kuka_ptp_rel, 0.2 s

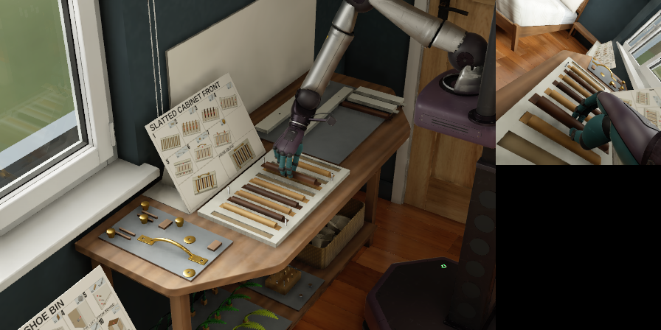R joints -11 69 17 90 -115 -24 44, 464 307 61, 0 3 -100, -1 100 3, 16, tips 15 31 124, 24 62 125, 7 62 125, -10 42 56, -22 42 50. Torso joints 796. Base. Camera -543 1997 1382, 48 -69 -55, -83 -56 -1

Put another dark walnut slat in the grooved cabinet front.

PTP_REL {A1 -0.39, A2 2.22, A3 0.25, A4 -1.65, A5 0.57, A6 0.55, A7 -0.99}
GRIP(1.4)
